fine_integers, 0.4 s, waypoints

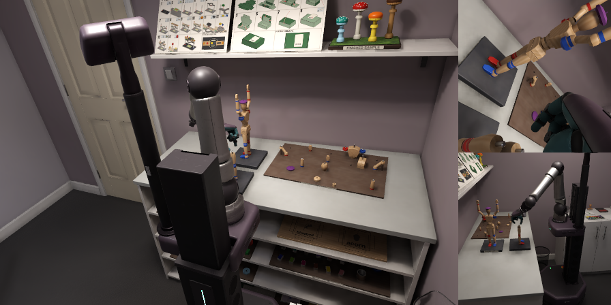R 434 127 203, -8 -35 -93, 96 -27 2, 21, tips 15 22 124, 15 72 125, 6 43 74, -10 41 65, -22 40 59. Base. Camera -644 -398 859, 77 39 -50, 39 -91 -10
43441,12722,20294,22898,17377,-4099,2129,1490,2152,12427,1511,7227,12532,629,4335,7399,-966,4088,6457,-2170,3982,5861,0,0,0

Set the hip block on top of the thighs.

50566,-4126,21659,28256,12697,-906,2687,1488,1741,12428,1511,7540,12530,621,4346,7422,-965,3980,6620,-2070,3882,5961,-12,14,0
